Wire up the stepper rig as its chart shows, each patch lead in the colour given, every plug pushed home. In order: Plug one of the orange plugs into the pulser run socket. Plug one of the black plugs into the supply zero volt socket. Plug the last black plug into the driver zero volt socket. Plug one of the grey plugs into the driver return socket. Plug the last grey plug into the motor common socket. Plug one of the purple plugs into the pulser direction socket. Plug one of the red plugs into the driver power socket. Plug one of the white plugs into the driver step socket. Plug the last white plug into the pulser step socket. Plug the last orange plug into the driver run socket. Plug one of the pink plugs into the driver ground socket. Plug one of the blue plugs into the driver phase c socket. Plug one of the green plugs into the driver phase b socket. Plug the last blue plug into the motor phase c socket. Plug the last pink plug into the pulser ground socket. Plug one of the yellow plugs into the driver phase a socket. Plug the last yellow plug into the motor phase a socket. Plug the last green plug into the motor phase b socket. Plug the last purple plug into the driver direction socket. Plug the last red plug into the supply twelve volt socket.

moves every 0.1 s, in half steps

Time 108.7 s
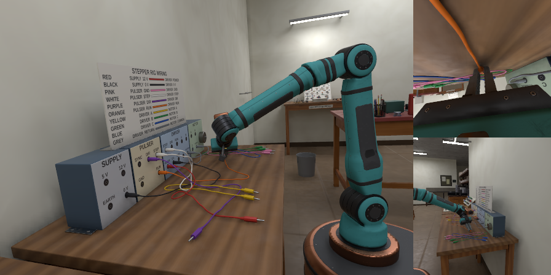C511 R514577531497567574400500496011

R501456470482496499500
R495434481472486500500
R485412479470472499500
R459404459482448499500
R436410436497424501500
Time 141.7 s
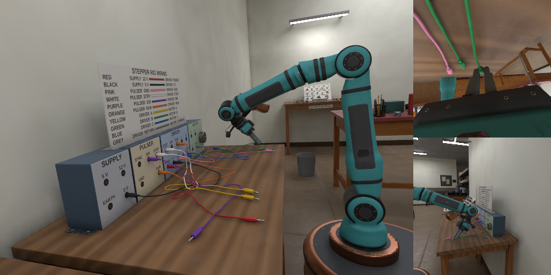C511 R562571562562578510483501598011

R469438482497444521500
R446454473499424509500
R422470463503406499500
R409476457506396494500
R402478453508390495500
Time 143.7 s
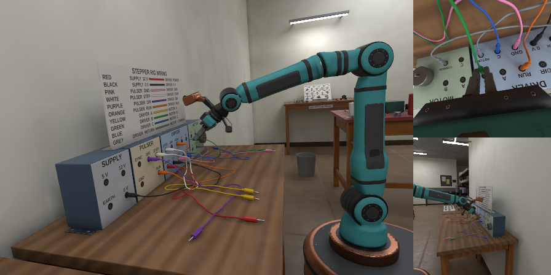C511 R483553524431569522470501405011

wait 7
R502496501
hold
hold
hold
R501492503498500499500
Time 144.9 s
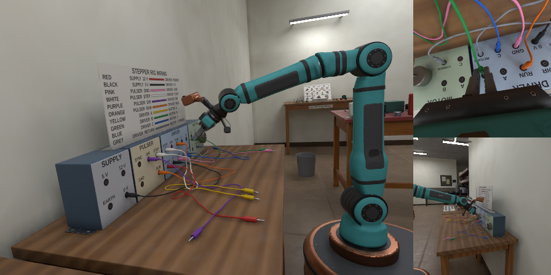C511 R482553524430568522470500405011

R496488502499500497500
R491490504
R489496503
R488498504
R491496504
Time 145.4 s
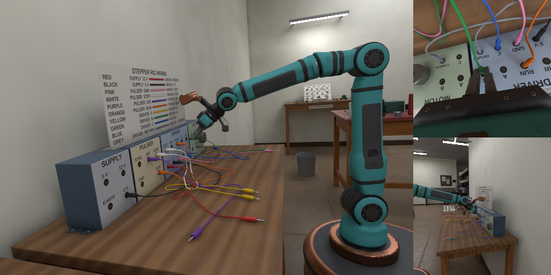C511 R480552525431569522470500405011

R493496503
hold
hold
hold
R493494503
R486494508
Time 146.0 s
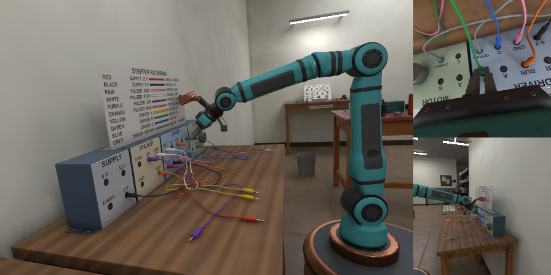C511 R479552525432569522470500405011

R479494508
R480494509
R483496509501500503500
R490496506
R496496502
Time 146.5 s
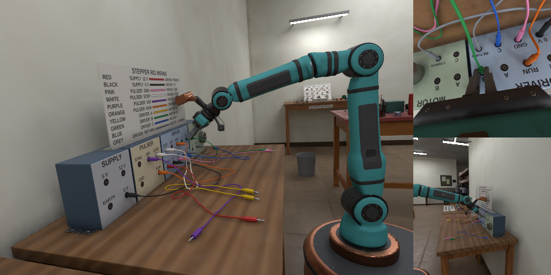C511 R476552526432571521470500405011

R502496501
hold
hold
R503496499500500500500
hold
hold
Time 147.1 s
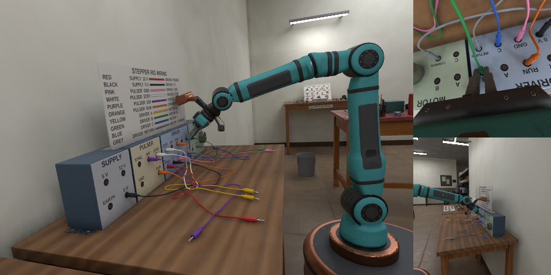C511 R476552526432570521470500405011

hold
R502496501500500500514
R502496501500500500511
hold
hold
R504496500
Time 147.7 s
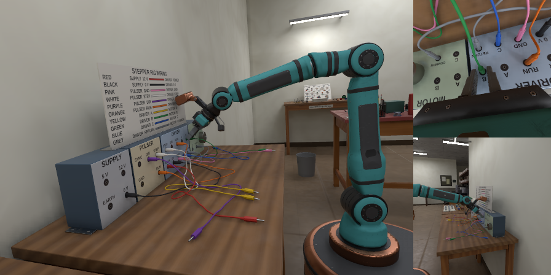C511 R476552526432570521470500405022

R516490496501500503500
R533480492
R553472497499504502500
R564468510499508497500
R568480545499516495500
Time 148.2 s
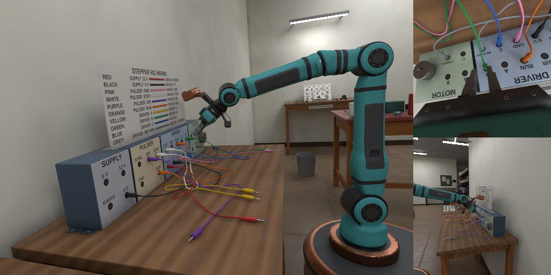C511 R485548527432570523467500405022

R566494581496524491500
R564514615494532490500
R563528633494536490500
R562544637496538488500
R562556635494538487500
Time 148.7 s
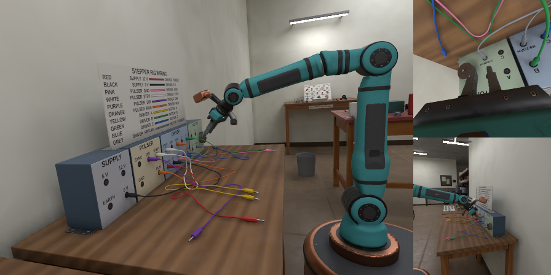C511 R498553553445576535446499416022

R558564625493536489500
R555564614493532491500
R546556595497526493500
R536546573499520495500
R523528544500512496500
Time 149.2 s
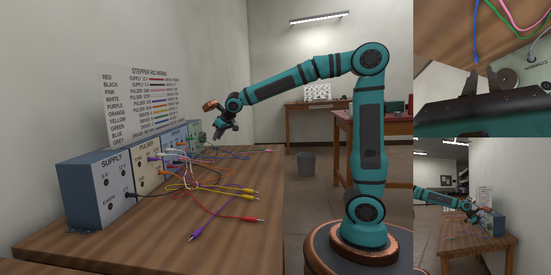C511 R508566575458580542429499429022

R512514523499506497500
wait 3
R503498499
hold
hold
R502498497
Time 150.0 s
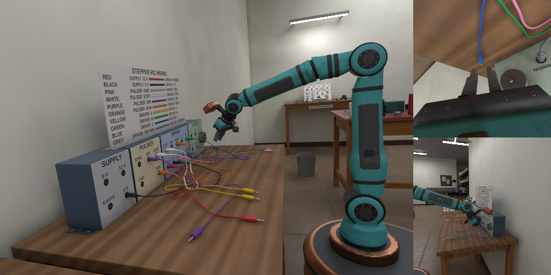C511 R509567577459581542428500430022

hold
hold
hold
R499510506508506507500
R494522510515512514500
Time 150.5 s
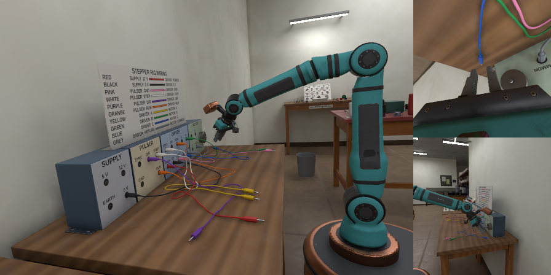C511 R509568577458579545427500432022

R489534514524516519500
R485538514527518521500
R487540511525516520500
R491536507519512516500
R496524502
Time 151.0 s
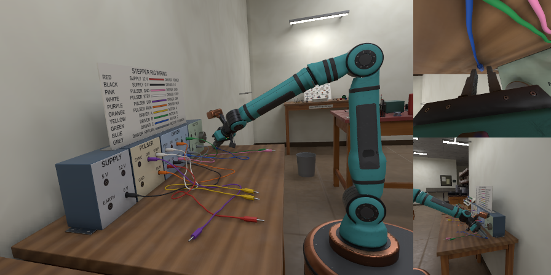C511 R506577579454564562419500441022

R501512503
R503502502502500501478
R503500502
hold
hold
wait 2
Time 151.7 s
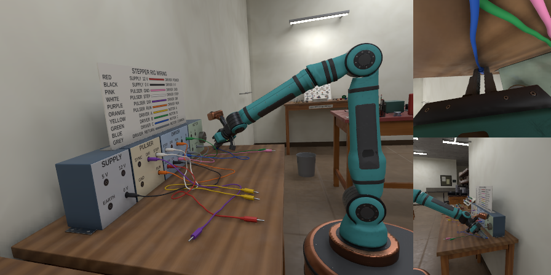C511 R506578580454563563419500441011

R505476496500496500500
R508452491500492500500
R515420474500484500500
R523406453499476502500
R531408416499466502500
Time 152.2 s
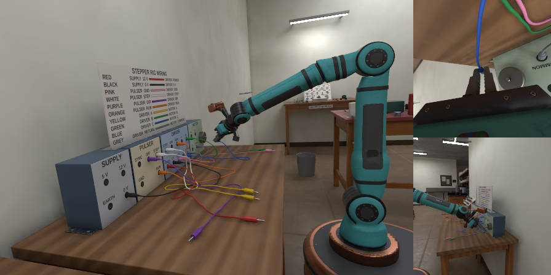C511 R508565574448563558426500433011

R537422383499458502500
R532446353500450500500
R515468342500444500500
R485498354498444499500
R454520382497450501500
